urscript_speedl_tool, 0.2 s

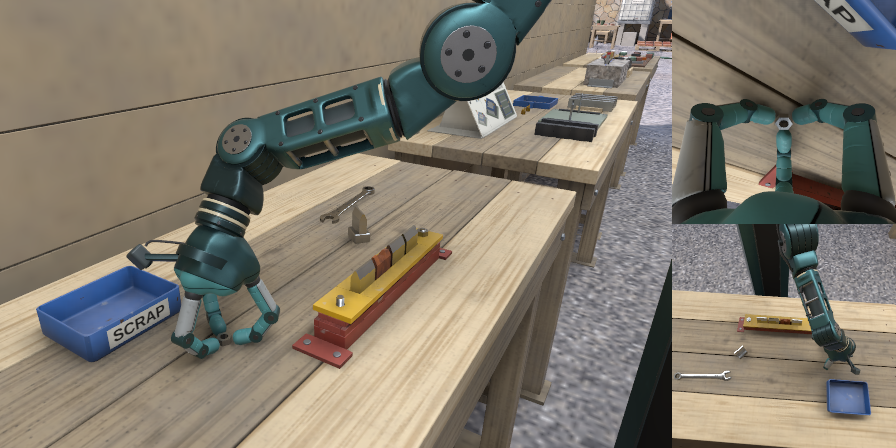R -138 391 523, 0 100 0, 52 0 85, 23, tips 0 -20 136, 17 10 136, -17 10 135. Base. Camera 389, 0 40 92, 100 -1 0

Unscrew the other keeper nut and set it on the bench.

speedl(in_tool([0.000, 0.000, 0.000, 0.00, 0.00, 0.00]), a=5)
rq_move(205)
set_thumb([0.000, -0.004, 0.005])
set_index([0.000, 0.000, 0.000])
set_middle([-0.004, 0.000, 0.005])
set_base([0.000, 0.000, 0.00])
